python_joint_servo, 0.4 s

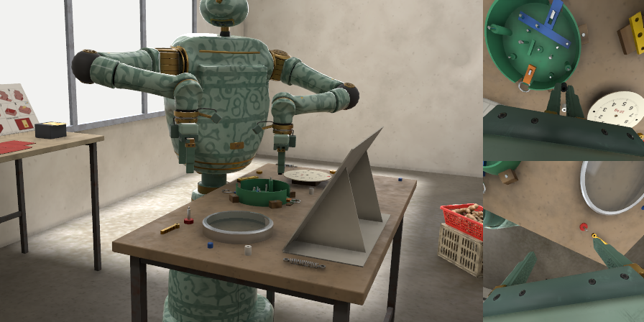R joints 98 73 -104 124 112 -96 9, 375 -331 152, -1 0 -100, 95 -32 -1, 110. L joints 78 23 -95 117 103 -107 -5, 341 50 89, -1 1 -100, -72 70 1, 11. Torso joints 342. Base. Camera 1604 -1014 458, -80 57 -21, 58 82 2
right.servo_j([1.705, 1.282, -1.807, 2.168, 1.962, -1.674, 0.159])
right.gripper.move(0.110)
left.servo_j([1.354, 0.397, -1.658, 2.045, 1.798, -1.861, -0.079])
left.gripper.move(0.011)
torso.move(0.342)
base.move(0.000, 0.000, 0.000)

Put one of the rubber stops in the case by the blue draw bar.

left.servo_j([1.279, 0.190, -1.694, 1.911, 1.722, -1.860, -0.250])
left.gripper.move(0.010)
